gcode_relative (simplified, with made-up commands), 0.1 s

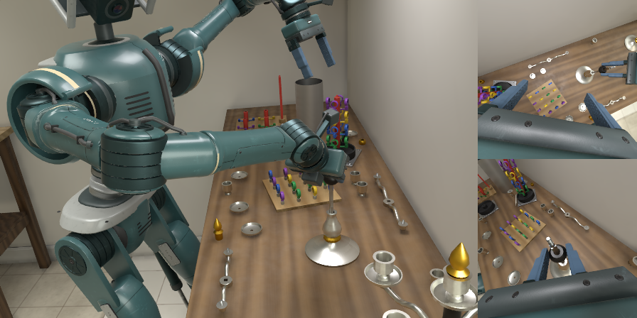R 509 38 997, 13 73 -68, 99 -17 0, 33. L 437 261 1175, 41 -10 -91, -25 -97 0, 110. Base. Camera 686 -805 1439, -38 83 -41, 92 38 -10

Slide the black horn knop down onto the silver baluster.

T1 G91 G1 X-0.5 Y0.2 Z-17.7 A0.0 B0.0 C0.0 S0.3
